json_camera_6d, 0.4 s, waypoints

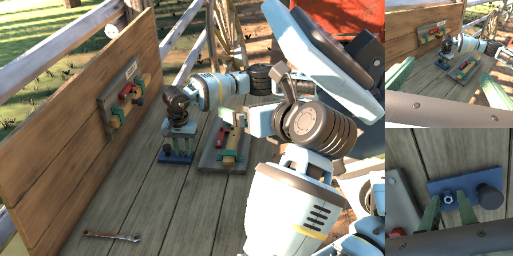R -33 82 1309, 10 83 55, -97 -4 23, 28. L 115 -40 731, -35 -21 91, 93 -17 32, 110. Base. Camera 812, -9 -83 -54
{"right": {"position": [-0.033, 0.082, 1.309], "rotation": [-0.213, 0.553, -0.805, -0.972, -0.038, 0.231], "gripper": 0.028}, "left": {"position": [0.115, -0.040, 0.731], "rotation": [-0.088, -0.964, -0.253, 0.933, -0.169, 0.318], "gripper": 0.110}, "base": [0.000, 0.000, 0.000]}

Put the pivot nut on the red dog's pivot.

{"right": {"position": [-0.032, 0.082, 1.310], "rotation": [-0.214, 0.549, -0.808, -0.972, -0.038, 0.232], "gripper": 0.000}, "left": {"position": [0.115, -0.040, 0.731], "rotation": [-0.088, -0.964, -0.253, 0.933, -0.168, 0.318], "gripper": 0.110}, "base": [0.000, 0.000, 0.000]}
